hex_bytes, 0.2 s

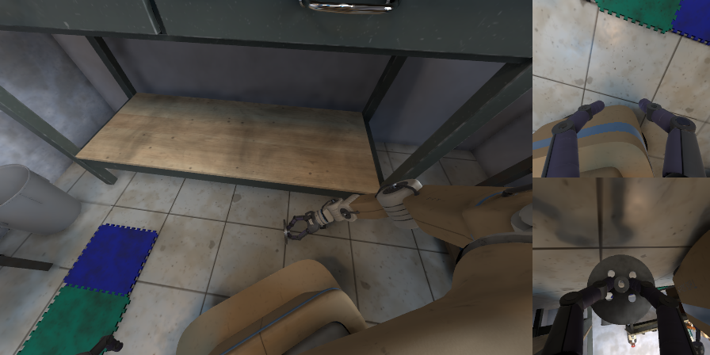R 105 783 237, -73 67 -15, 2 -19 -98, 16, tips 0 -16 145, 0 16 146. L -364 604 -142, 0 100 0, -19 0 98, 50, tips 0 34 146, 0 -33 147. Base. Head -26 56. Camera 853, 0 83 55, 100 0 0

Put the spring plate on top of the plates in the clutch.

7B381A7B5800800800FC980080080080080080080080080080080080099B800800800800800800800800800800800
